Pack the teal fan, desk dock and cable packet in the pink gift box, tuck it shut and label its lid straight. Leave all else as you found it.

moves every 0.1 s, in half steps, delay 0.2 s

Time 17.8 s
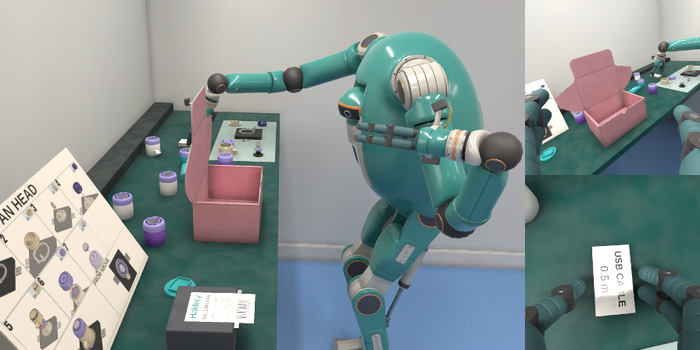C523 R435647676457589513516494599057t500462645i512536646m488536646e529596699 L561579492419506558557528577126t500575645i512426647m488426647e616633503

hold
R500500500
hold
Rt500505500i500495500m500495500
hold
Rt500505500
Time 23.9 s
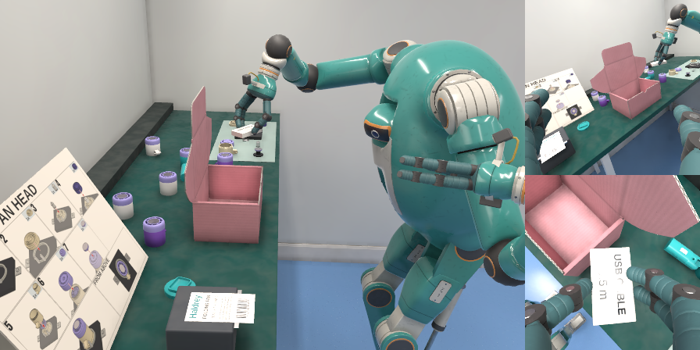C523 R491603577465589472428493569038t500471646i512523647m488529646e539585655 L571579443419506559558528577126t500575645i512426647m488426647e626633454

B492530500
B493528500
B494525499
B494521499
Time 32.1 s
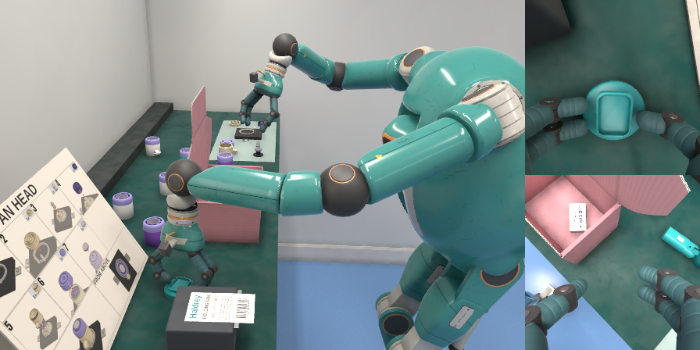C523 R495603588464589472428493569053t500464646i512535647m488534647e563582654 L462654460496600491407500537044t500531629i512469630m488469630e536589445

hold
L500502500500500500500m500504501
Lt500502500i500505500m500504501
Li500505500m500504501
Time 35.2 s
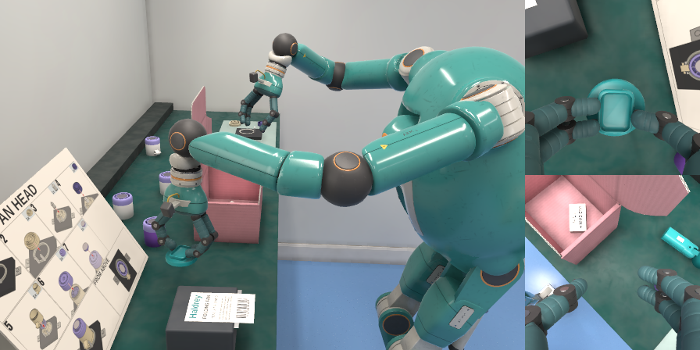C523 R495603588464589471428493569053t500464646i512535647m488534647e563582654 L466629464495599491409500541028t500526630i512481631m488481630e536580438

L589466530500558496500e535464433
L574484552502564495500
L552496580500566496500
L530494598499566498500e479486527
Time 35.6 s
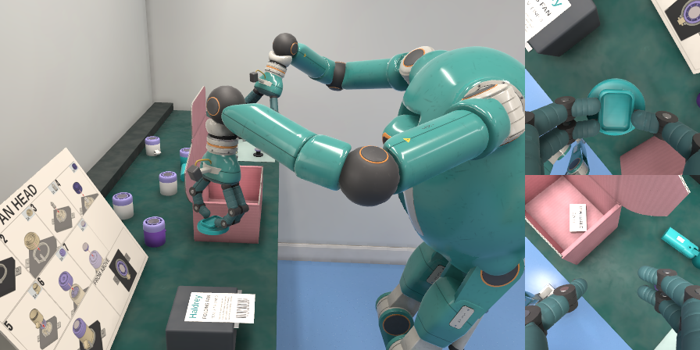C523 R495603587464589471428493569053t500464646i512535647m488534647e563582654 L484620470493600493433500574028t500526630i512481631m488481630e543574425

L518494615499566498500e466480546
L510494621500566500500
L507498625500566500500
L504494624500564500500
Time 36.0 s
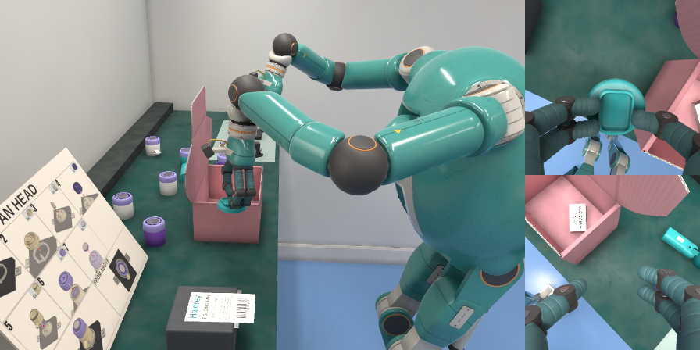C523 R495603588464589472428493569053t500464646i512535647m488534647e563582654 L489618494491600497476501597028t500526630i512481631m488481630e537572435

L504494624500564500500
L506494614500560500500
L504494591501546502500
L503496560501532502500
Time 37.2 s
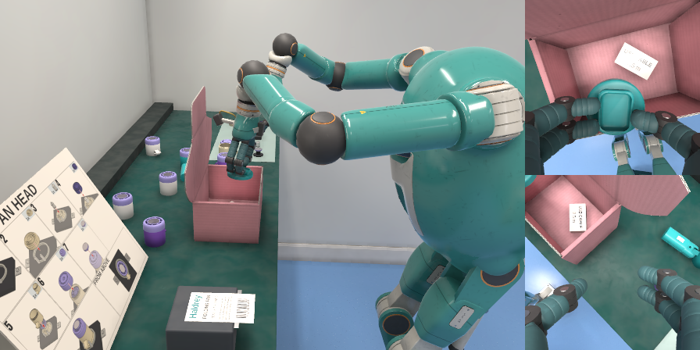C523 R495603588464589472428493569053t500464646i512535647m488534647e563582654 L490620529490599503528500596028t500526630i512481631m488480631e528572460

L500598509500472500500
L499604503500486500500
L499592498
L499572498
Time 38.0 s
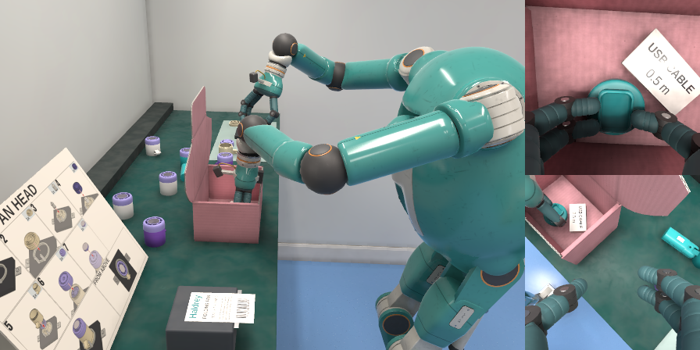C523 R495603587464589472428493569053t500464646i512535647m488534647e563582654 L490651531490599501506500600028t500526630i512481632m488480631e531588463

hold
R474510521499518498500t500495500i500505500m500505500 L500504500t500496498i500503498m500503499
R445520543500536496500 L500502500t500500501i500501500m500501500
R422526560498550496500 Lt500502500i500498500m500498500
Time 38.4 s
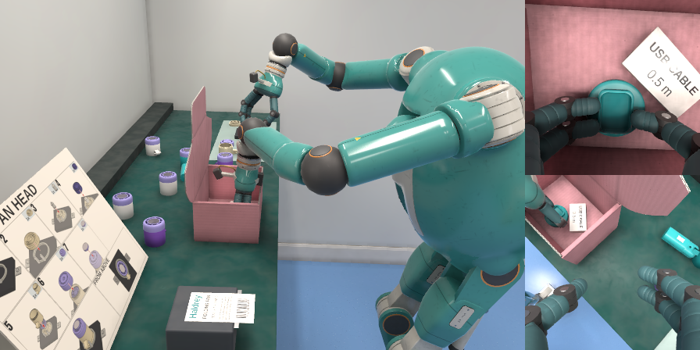C523 R493604589463589473432494573054t500464646i512535647m488535647e562582654 L490652531490599501506500600028t500526630i512481631m488480630e531588463

R407530571497560499500 L500500500t500503500i500497500m500497500
R401534577498564501500 Lt500505500i500495500m500495500
R401536577497564503500 L500496500t500505499i500492499m500493500
R405536575498562505500 L500494500t500502499
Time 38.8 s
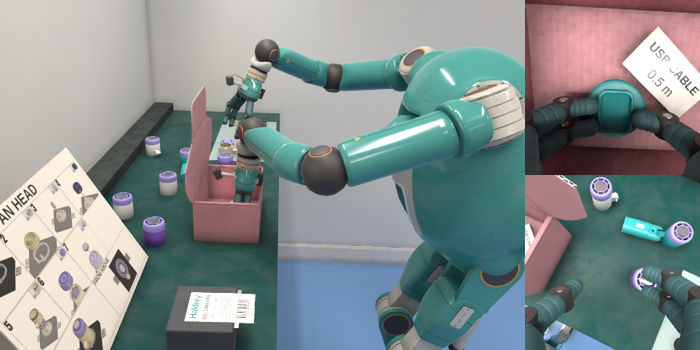C523 R474610604458590488467497594062t500460646i512539647m488539647e558583650 L490652531490599501506500600033t500528630i512478631m488478630e531588463

R409536570498558505500 L500488500t500500499
R417542558498550505500 L500468500t500498500
R429548546500538504500 L500444500e496480495
R447550529501520502500 L502416499
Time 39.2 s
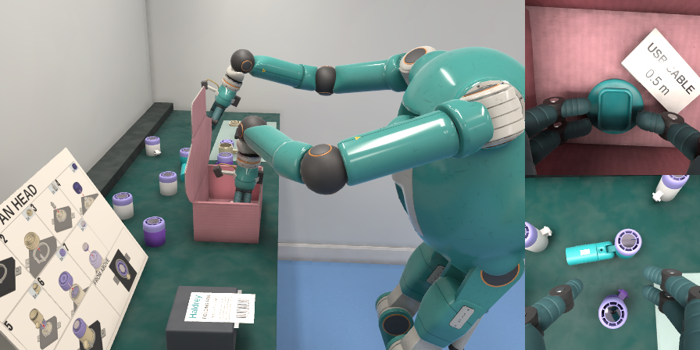C523 R454619619454589504509500600062t500460646i512539647m488539647e550584641 L490648531490599501506500600041t500530629i512472631m488473630e530586463

R466548511501506502500 L502394499
R484530503 L504378494501500502500
L507380477502502504500
R500500500 L514404441501506511500
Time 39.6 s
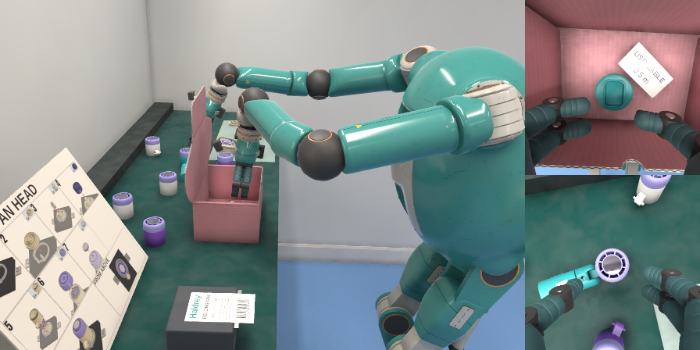C523 R446628623454589508518500598062t500460646i512539647m488539647e546585634 L490627530489599501506500600040t500529630i512472631m488472630e528576461

L519434403502508519500
L524460379504510522500
L525474374503512525500
L526480376503514525500
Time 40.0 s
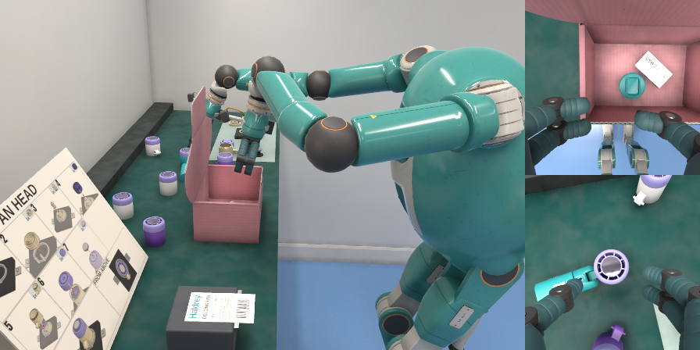C523 R446628623454588508518500598062t500460646i512539647m488539647e546585634 L494611512476597504512499599040t500529630i512472631m488472630e534569440

L524480381502514523500
L519484403502510519500
L515488432500506513500
L507494464
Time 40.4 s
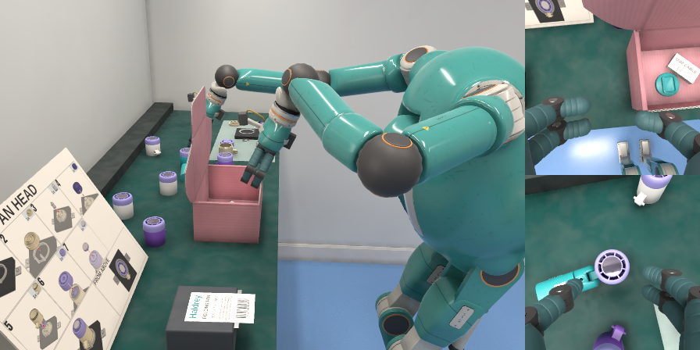C523 R446628623454588508517500598062t500460646i512539647m488539647e546585634 L498606487460591510521499598040t500529630i512472631m488472630e552566414

hold
L498500501500500500500
hold
R499502498500502500500
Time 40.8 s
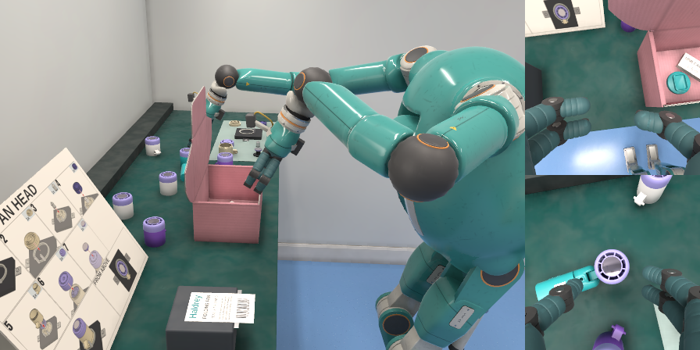C523 R446628623454588508518500598062t500460646i512539647m488539647e546585634 L499606483458590510522500597040t500529630i512472631m488472630e557564410

R491518500500504500500
R483536501500504500500
R478542501500504500500
R478538501
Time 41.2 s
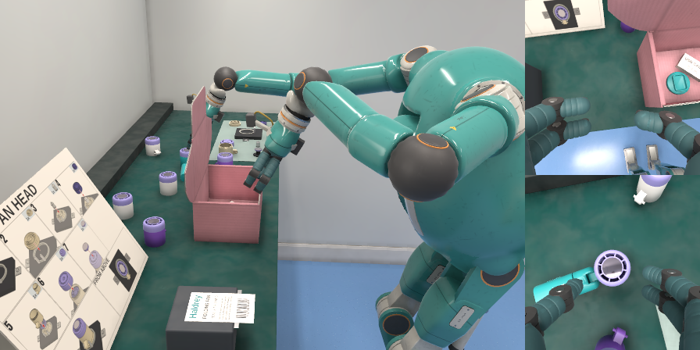C523 R444632623454588509520500598062t500460646i512539647m488539647e545586631 L499606483458590510522500597040t500529630i512472631m488472630e557564410

R484530503
R488526503
R492514502
hold
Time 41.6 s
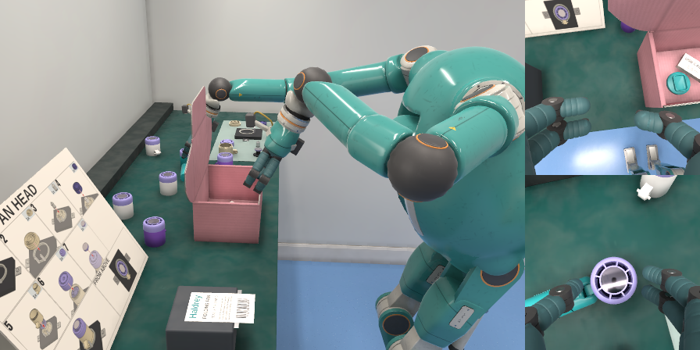C523 R441639623454588510521500598062t500460646i512539647m488539647e542587626 L499606483458590510522500597040t500529630i512472631m488472630e557564410

hold
hold
Rt500504500i500496500m500496500
Rt500505500i500495500m500495500
Rt500505500i500495500m500495500
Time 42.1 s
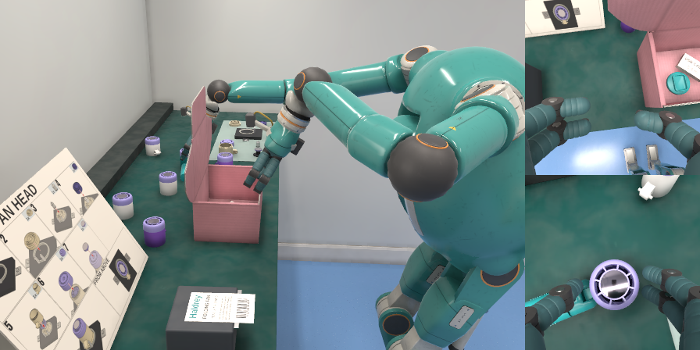C523 R440639623454588510521500598062t500460646i512539647m488539647e541587625 L499606483458590510522500597040t500529630i512472631m488472630e557564410

Rt500505500i500495500m500495500
Rt500505500i500495500m500495500
Rt500505500i500495500m500495500
Rt500506500i500495500m500495500
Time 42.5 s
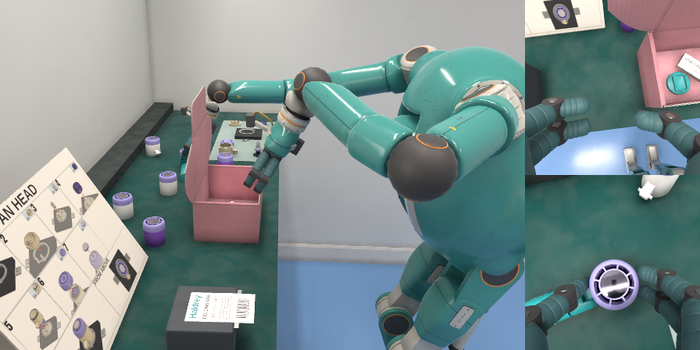C523 R440639623454588510521500598050t500466646i512533647m488533647e542587625 L499606483458590510522500597040t500529630i512472631m488472630e557564410

Rt500501500i500500499m500494500
Rt500505499i500496499m500496499
Rt500514496i500490497m500491497
Rt500522493i500484496m500485496
Rt500523492i500483496m500483495
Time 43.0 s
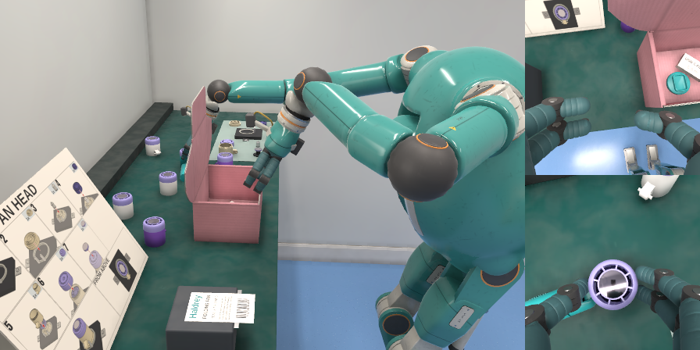C523 R440640624454588510521500598044t500469646i512531646m488530647e542587625 L499606483458590510522500597040t500529630i512472631m488472630e557564410

R500496500i500482496
R502474499t500522493
R503444497e501486511
R504412489
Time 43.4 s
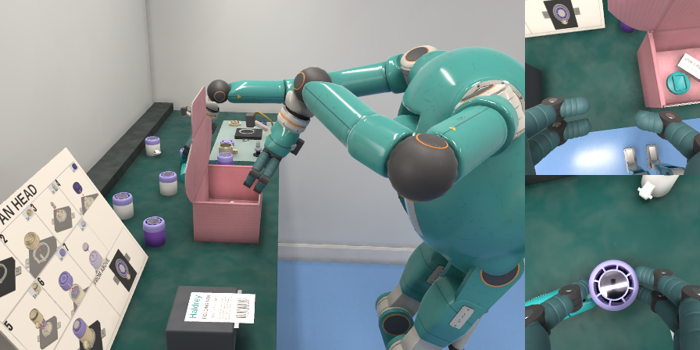C523 R440638623454588510521500598043t500470645i512530646m488530646e542586626 L499606483458590510522500597040t500529630i512472631m488472630e557564410

R510394482
R521384493
R536390507
R567424526500502500500
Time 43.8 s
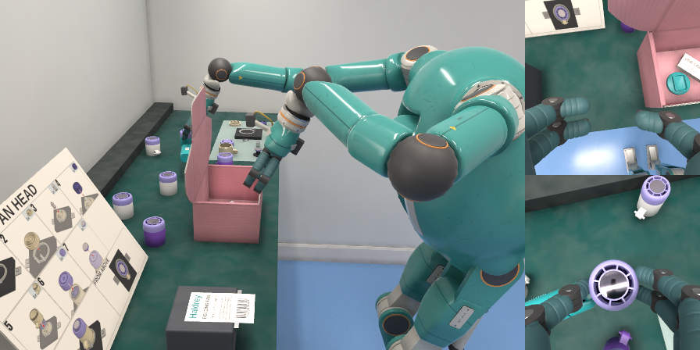C523 R443616621454588510521500598042t500470645i512530646m488530646e542579630 L499606483458590510522500597040t500529630i512472631m488472630e557564410

R596462537e566514586
R618488527499504498500e580526587
R624490502e579518576
R617494468499502498500e562514553 Le500508500
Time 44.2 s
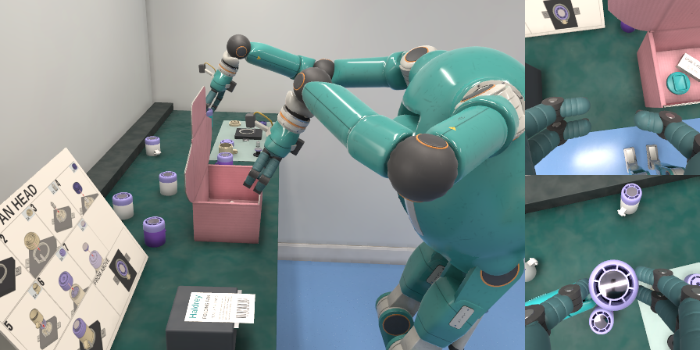C523 R462605627454588511522500597042t500470645i512530646m488530646e554580647 L499606483458590510522500597040t500529630i512472631m488472630e557564410

R601496438499502498500
R569498406499504498500
R537498384e461494467
R511502371499502498500e439476453
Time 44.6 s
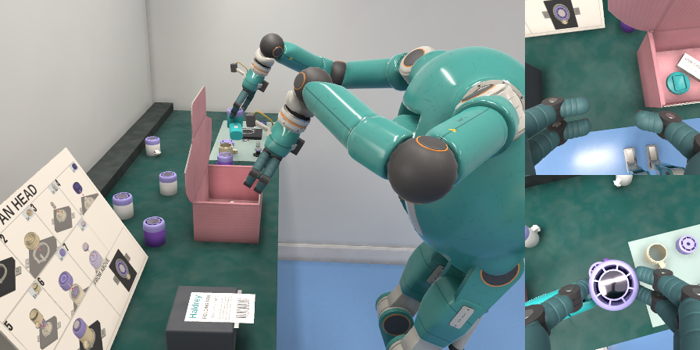C523 R483603615454588512524500597042t500470645i512530646m488530646e562582653 L499605483458590510522500597040t500529630i512472631m488472630e557565410

R499500368499502498500e431464441
R495502370497504499500e431462431
R493496371e434458423
R494502373500502500500e436460415
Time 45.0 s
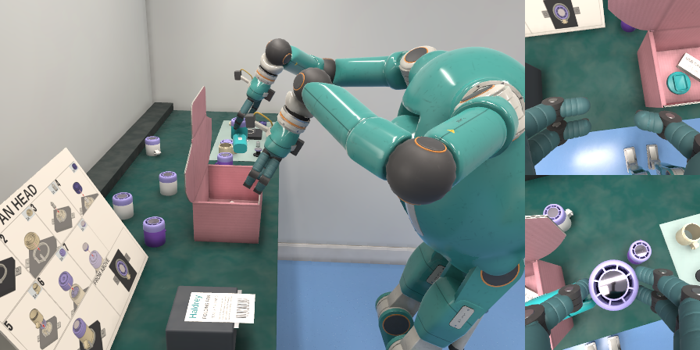C523 R484603588455588513527500596042t500470645i512530646m488530646e548575641 L499605483458590510522500597040t500529630i512472631m488472630e556565410

R492500374500502500500e444458407
R492498374e452464401
R494498382498502501500
R496502405
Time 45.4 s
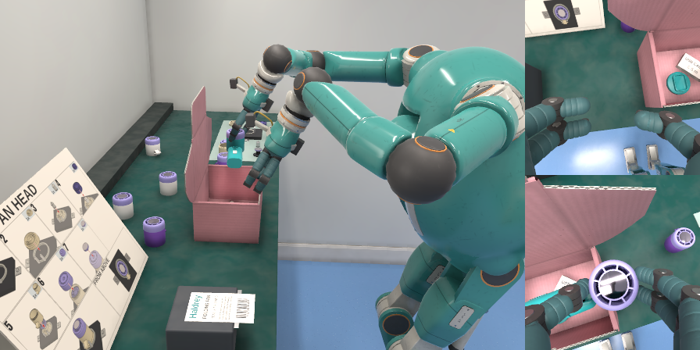C523 R483603560455588514528500596042t500470645i512530646m488530646e536567621 L499605483457590510522500597040t500529630i512472631m488472630e557565410

R497498431
R498498466 L500498500
R499500489
hold
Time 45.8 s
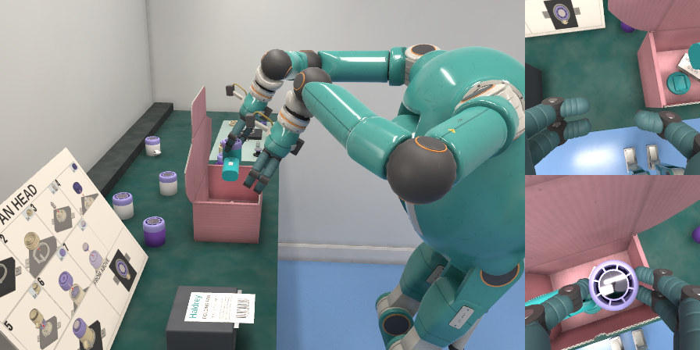C523 R482604544455588514529500596042t500470645i512530646m488530646e532566606 L499606482458590510522500597040t500529630i512472631m488472630e557565410

R501500502
hold
hold
R492528497500498500500
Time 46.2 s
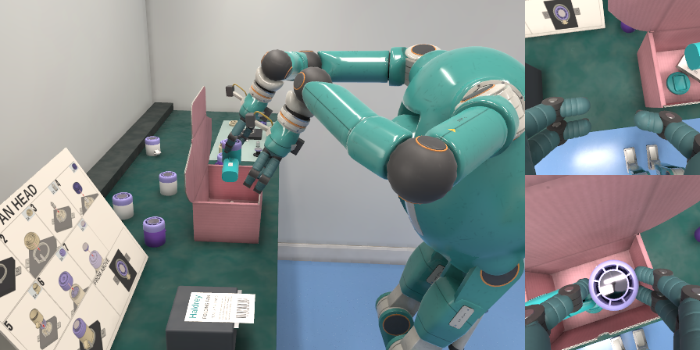C523 R482604544455588513529500596042t500470645i512530646m488530646e532566607 L499606483458590510522500597040t500529630i512472631m488472630e557565410

R484560494500496500500
R487592495500496500500
R495604498
R500598500
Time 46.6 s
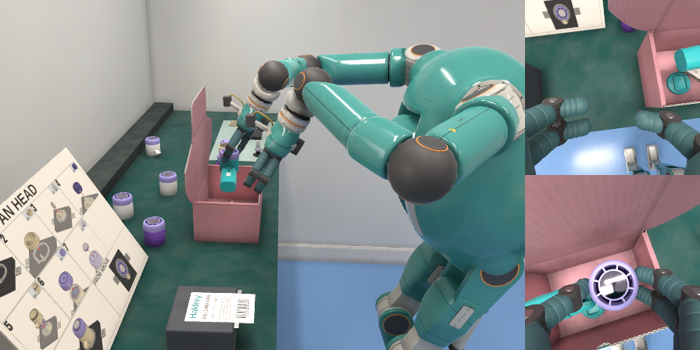C523 R480615544455588513527500596042t500470645i512530646m488530646e532572606 L499606482458590510522500597040t500529630i512472631m488472630e557565410

R500578500
R502556499
R502536499
R501518502
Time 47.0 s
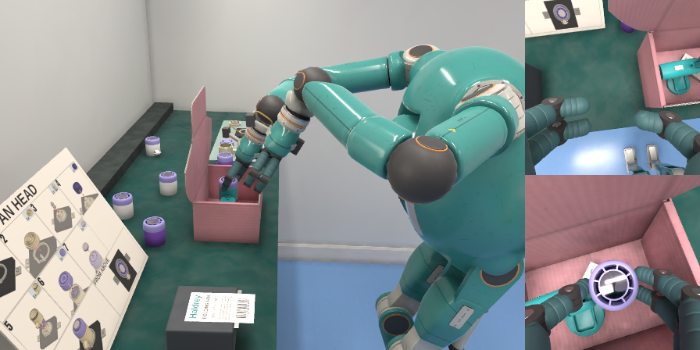C523 R480633543455588513527500596042t500470645i512530646m488530646e534581606 L499606483458590510522500597040t500529630i512472631m488472630e557565410

hold
hold
hold
R500498500t500511497i500491498m500491498
Rt500499500i500499500m500499500
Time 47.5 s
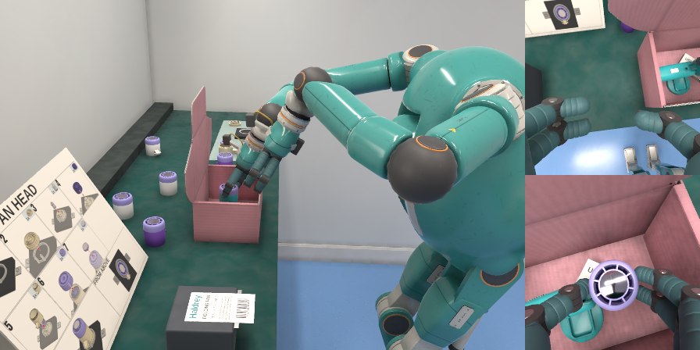C523 R480635544455588512527500596043t500470645i512530646m488530646e534582606 L499606482458590510522500597040t500529630i512472631m488472630e557565410

R500496500t500499500i500501500m500502500
Rt500498500i500503500m500503500
R500494500t500497500i500504500m500504500
R500492500t500495500i500506500m500505500
R500478500i500504500
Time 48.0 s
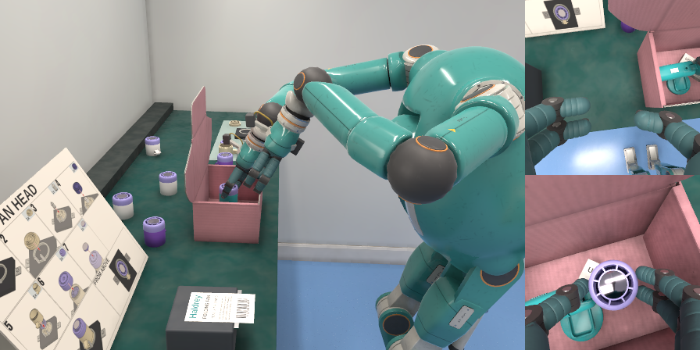C523 R480634544455588512527500596049t500467645i512533646m488532646e534581606 L499606482458590510522500597040t500529630i512472631m488472630e557565410

R500458500i500502500
R501426502
R503404512
R515412546
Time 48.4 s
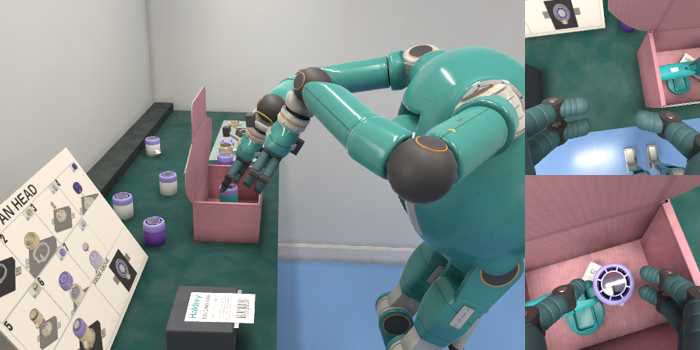C523 R480625544455588512527500596056t500463645i512536646m488536646e533577607 L499606483458590510522500597040t500529630i512472631m488472630e557565410

R529434586
R538456610e533484606
R542468619e547490611
R542478619
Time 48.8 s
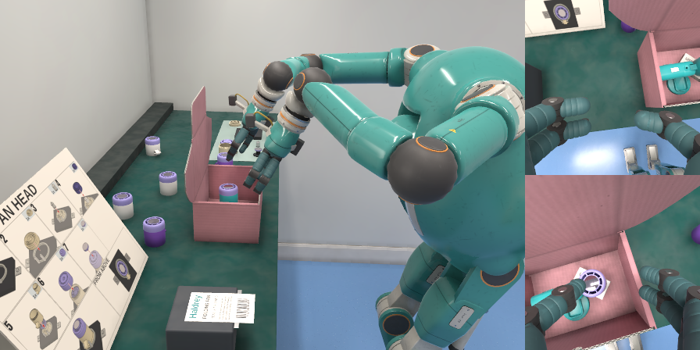C523 R485609560454588512527501596056t500463645i512536646m488536646e537569623 L499606482458590510522500597040t500529630i512472631m488472630e557565410

R537476613
R531484591
R523488564
R511494533
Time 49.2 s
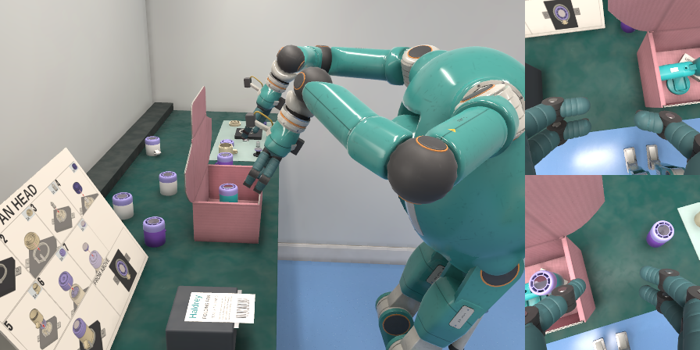C523 R493605583454588512527501596056t500463645i512536646m488536646e549566644 L499605483458590510522500597040t500529630i512472631m488472630e557565410

R502498510
hold
hold
R500500500
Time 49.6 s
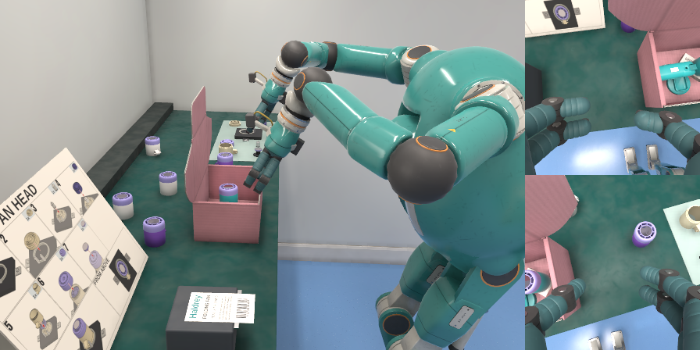C523 R495604587454588512527500596056t500463645i512536646m488536646e552565648 L499606482458590510522500597040t500529630i512472631m488472630e557565410

Lt500505506i500495506m500494506
Lt500516513i500481514m500480514
Lt500532516i500465516m500464516
Lt500539510i500461510m500461510
Lt500526504i500473503
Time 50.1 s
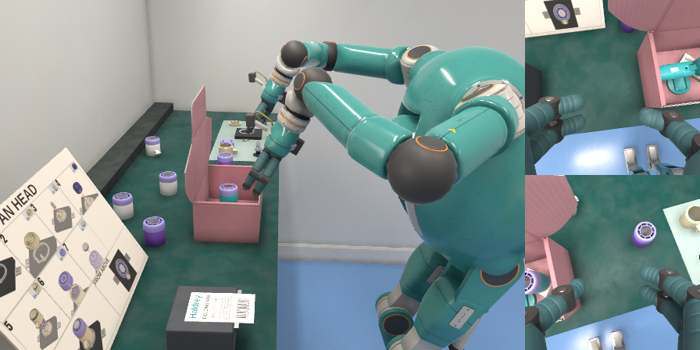C523 R495604588454588512527500596056t500463645i512536646m488536646e552565647 L499606482458590510522500597074t500544642i512454644m488454644e557565410

Lt500516499
Lt500507499m500496500
Li500499500m500499500
R498498501497500499500t500504500i500496500m500496500 L498498501502500499500t500496500i500504500m500505500
R491490495487506500500t500505500i500495500m500495500 L493490503514492496500t500488500i500512500m500512500
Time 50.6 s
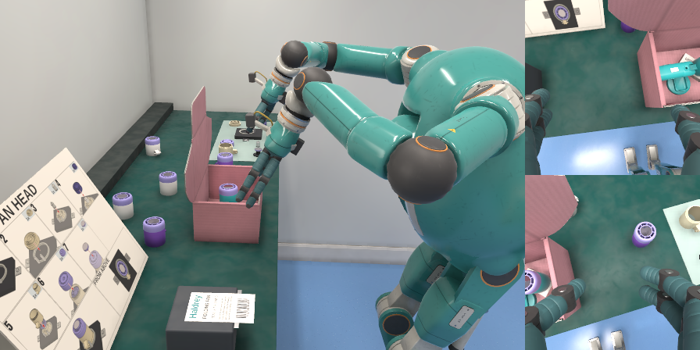C523 R495604587454588512527500596056t500463645i512536646m488536646e552565647 L499606483458590510522500597126t500574646i512427647m488426647e557565410

R483482492472514502500i500495500 L485480507524482491500m500511500
R474474488459522501500t500504500i500495500m500495500 L478470510535474486500t500490499i500510499m500511499
R468468484450526501500t500505499 L474462514543470484500t500493499i500510499m500511499
R466466483445526499500t500502500 L471458513545468484500t500494500i500511500m500511500
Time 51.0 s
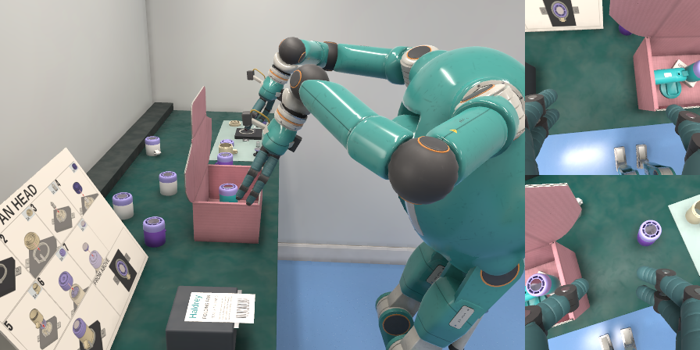C523 R492601586455589503533514593048t500467645i512532647m488532647e554565649 L497603484461590517513487598109t500564646i512438647m488437647e557565410

R466464483442526498500t500506499i500496499m500496499 L471458513547466483500t500495500i500512500m500512500
R466464483443526496500t500500501i500499500m500499500 L472460515547466483500t500494500i500513500m500513500
R463464482444526493500 L472460515547466483500t500493500i500512500m500512500
R463466482446524488500 L470460516547468483500t500492500i500512500m500512500
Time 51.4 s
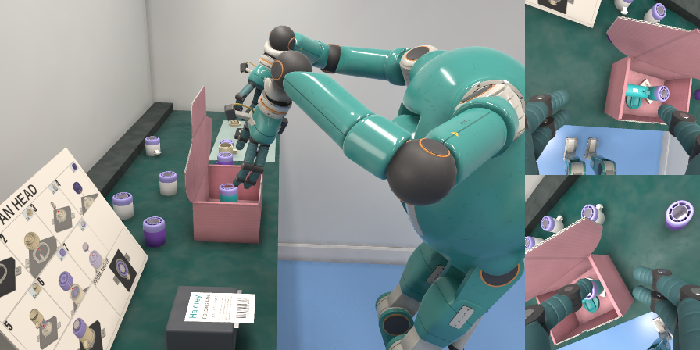C523 R485593582454585475551548572039t500472645i512528646m488528646e556569651 L490593487465586538485455588089t500556646i512450647m488451647e556567410

R465466481444522484500m500501500 L468462517546468481500t500491500i500512500m500512500
R465466481444520479500 L466466518546468476500t500491500i500512500m500511500
R465466481445518477500 L466470518546470475500t500491500i500505500m500505500
R465466481445516477500 L464476521545474473500t500491500i500505500m500505500
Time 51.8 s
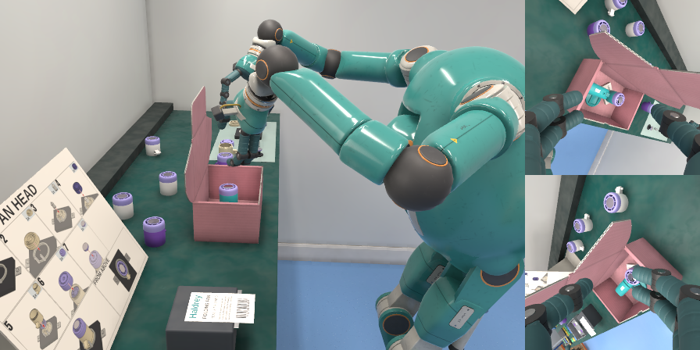C523 R477585577456574449567564537041t500470646i512529647m488529646e555573649 L484585491465574557457433561065t500547646i512464647m488465647e555570412

R465466481445516477500 L460480523546476470500t500488500
R465468481447516476500 L458482524544478466500t500499500i500502500m500502500
R467470482451516479500 L456486525543480465500t500496499i500505499m500505499
R475476485459514483500 L456490525543482465500t500495500i500501500m500501500
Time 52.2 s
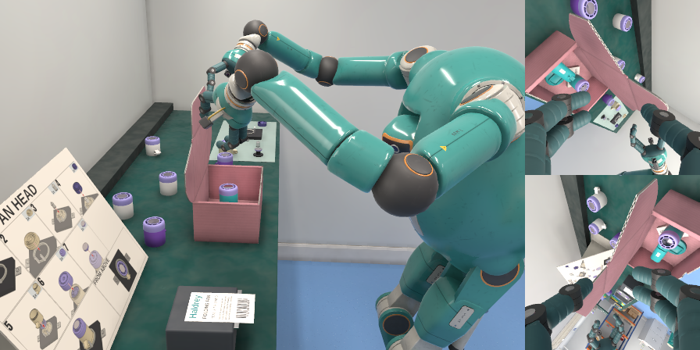C523 R470577573461556427581559502041t500470646i512529647m488529646e552579645 L475579496467560573432431526048t500536646i512470647m488470647e551574417

R482482490472510487500 L460492523541484466500t500495500i500502500m500502500
R491490495484504494500 L467492520531486472500t500498500i500499500m500498500
L477494513522490481500t500498500i500499500
R500502500500500500500 L490496507513494490500
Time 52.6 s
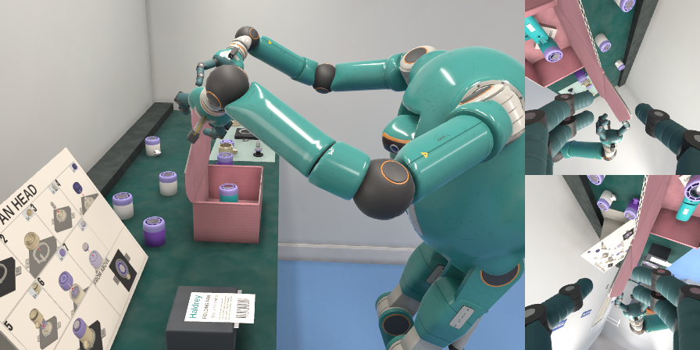C523 R465572570461540417587546481041t500470646i512529647m488529646e551582642 L466577502471544585414449498042t500532645i512472646m488472646e546579423

L496500502
hold
hold
R499508470504492509500t500505500i500496500m500496500 L500506529496506511500t500496500i500504500m500503500
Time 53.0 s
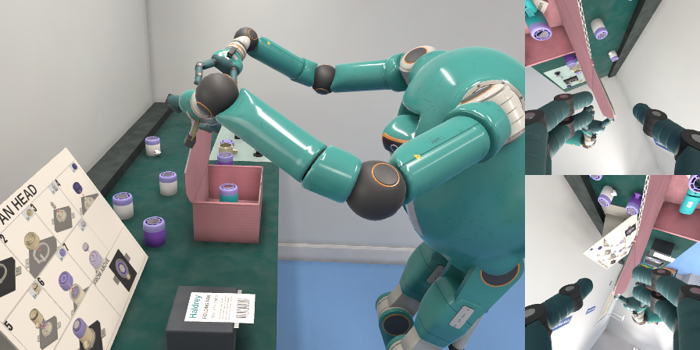C523 R465572570461540417587546481041t500470646i512529647m488529646e551582642 L464576503471540587411455490042t500530645i512471646m488471646e545580425

R497514440508486518500t500506500i500495500 L501512555492510521500t500495500m500504500
R497514440511484524500i500495500m500495500 L501512555491512524500t500495500i500505500m500504500
R499508459511486524500t500505499i500495500m500496500 L502508539491512524500t500495500i500505500m500504500
R501504473511488524500i500495500m500496500 L504504527491510524500t500495500i500504500m500504500
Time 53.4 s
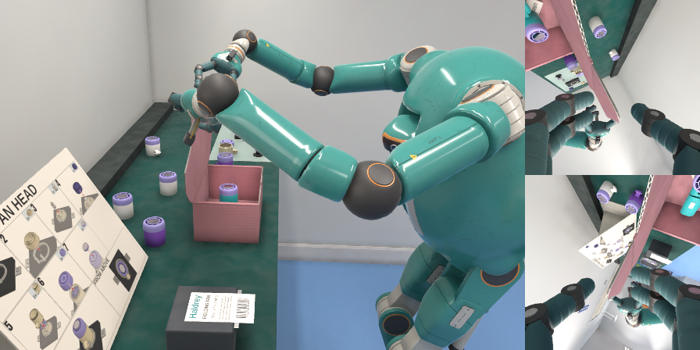C523 R464574561463540416584554488034t500475646i512525647m488526646e548584637 L464577510471540587416446496036t500527645i512474646m488473646e543581428

R502504481509488524500t500501500i500499500m500499500 L505504520492510526500i500504500m500504500
R512506488510486531500t500505499i500498499m500497499 L512506512491514533500t500499500i500499500m500501500
R524510489514484540500t500501500i500499500m500497500 L523510507488516541500t500496499i500503500m500502500
R532510494516482550500t500503499i500497500 L533512505488518550500t500492498i500506499m500505499
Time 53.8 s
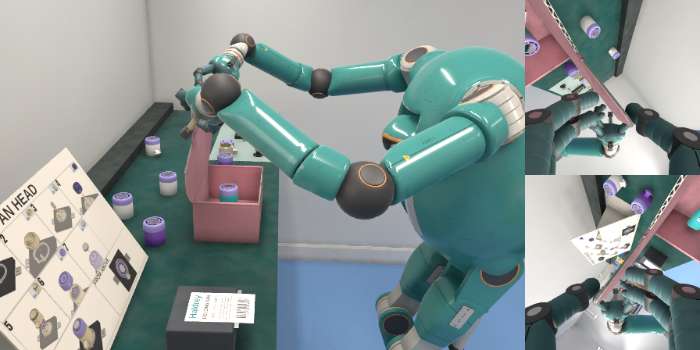C523 R465575556463539416573569501027t500478645i512521646m488523646e547586636 L465579516471539587428431507026t500521645i512479646m488478646e542583429

R538514496519480555500t500506498i500493499m500495499 L538514502488520556500t500489497i500508498m500507498
R538520496519480555500t500508497i500492498m500494498 L538520502487522557500t500494498i500504499m500504499
R535522495517480556500t500498501i500501500m500500501 L538526502485520558500t500497499i500502499m500500501
R531526497518480558500t500496502 L534530502485518558500t500499500i500501500m500497501
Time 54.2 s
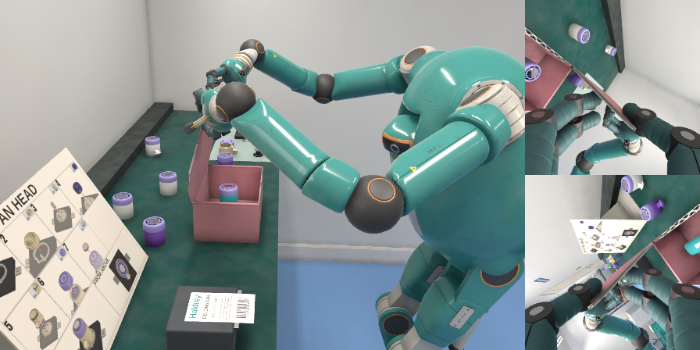C523 R472578555461536415541589519020t500482644i512519646m488519646e553591640 L472581517468535588461411521019t500518645i512481646m488483645e548589425

R531530497520482557500t500495502i500502501 L532534503483518559500t500499500
R530530497520482557500t500497501i500501501m500502500 L529536502483518559500t500499500i500499501m500498500
R526530499520482557500 L527536501483518559500i500499501
R522532499521484559500e531542501 L521538502484516560500t500498499m500498500
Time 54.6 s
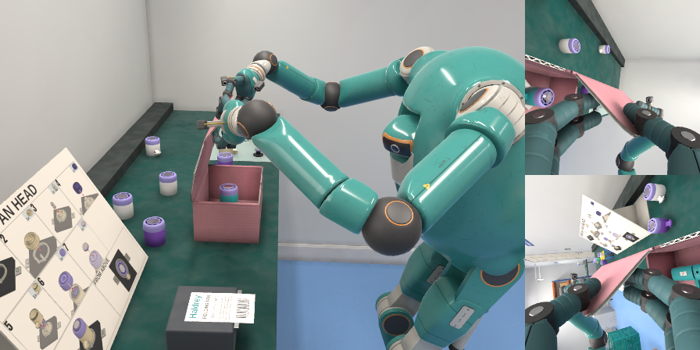C523 R479583554458530415498594534025t500478646i512520646m488519647e560599643 L480586516465530589505406534023t500521645i512482646m488481646e555597421

R519534498521486559500 L518540501484514560500m500499500
R516536497522486558500t500501500i500499500 L514542502481514559500t500496499
R511534499522488558500t500502499 L509538500481512559500t500493498i500502499m500502500
R507534501522488558500t500503499 L504538500481512559500t500492498i500504498m500503499
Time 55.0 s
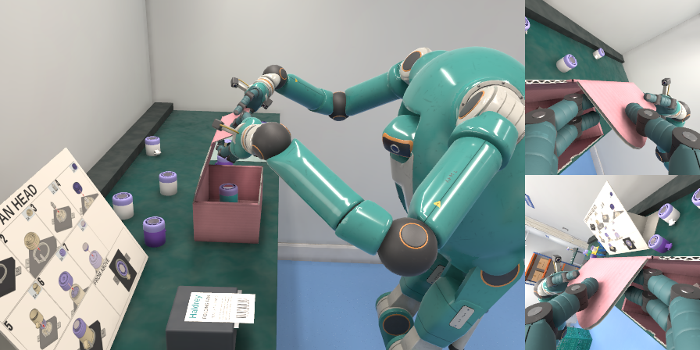C523 R484590554455524414455577545027t500476646i512521647m488520646e567607644 L485593516462524590549423541026t500523646i512480647m488479646e562606421

R503534501524490557500 L502538499480510558500
R501530502523490555500t500503499 L498536496480508558500t500500501i500498501m500500501
R499528503522492552500t500503499 L496532495481508555500t500502500
R498516501513496534500 L494520496488504532500t500502500
